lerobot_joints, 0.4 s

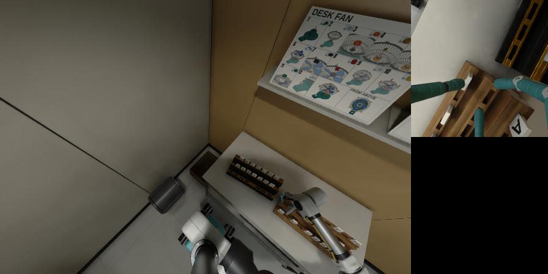R joints 70 62 -79 126 78 -89 61, 474 -260 135, 1 1 -100, 100 3 1, 49, tips 0 -31 199, 27 16 199, -27 15 200. Torso joints 434. Base. Camera 34 38 1127, 41 38 -83, 67 -74 -1
{"j1.pos": 70.1, "j2.pos": 62.1, "j3.pos": -79.2, "j4.pos": 125.6, "j5.pos": 77.7, "j6.pos": -89.1, "j7.pos": 60.9, "grip.pos": 28, "thumb_x.pos": 0.0, "thumb_y.pos": -31.4, "thumb_z.pos": 199.1, "index_x.pos": 26.6, "index_y.pos": 15.6, "index_z.pos": 199.1, "middle_x.pos": -26.9, "middle_y.pos": 15.2, "middle_z.pos": 199.8, "t1.pos": 434.0, "forward.pos": 0.0, "left.pos": 0.0, "turn_left.pos": 0.0}

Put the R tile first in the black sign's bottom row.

{"j1.pos": 65.7, "j2.pos": 64.2, "j3.pos": -81.1, "j4.pos": 125.5, "j5.pos": 73.3, "j6.pos": -85.4, "j7.pos": 60.8, "grip.pos": 28, "thumb_x.pos": 0.0, "thumb_y.pos": -31.4, "thumb_z.pos": 199.1, "index_x.pos": 27.0, "index_y.pos": 15.7, "index_z.pos": 199.2, "middle_x.pos": -27.1, "middle_y.pos": 15.3, "middle_z.pos": 199.9, "t1.pos": 434.0, "forward.pos": -0.1, "left.pos": 0.0, "turn_left.pos": 0.0}
